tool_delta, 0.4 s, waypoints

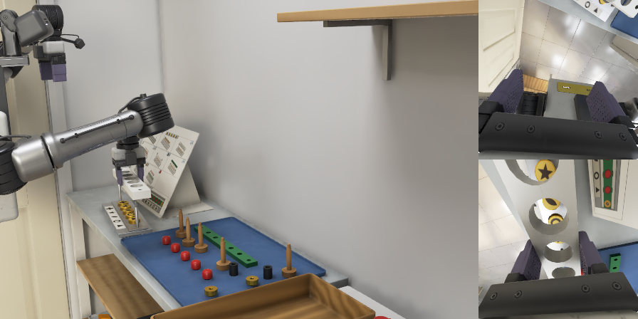R -358 457 1760, 0 100 0, 93 0 37, 54. L -562 128 1746, 0 100 0, 60 0 -80, 94. Base. Camera 596, -1 22 97, 100 3 0

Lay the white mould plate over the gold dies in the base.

R532492510500500501490 L500500500 B500500500
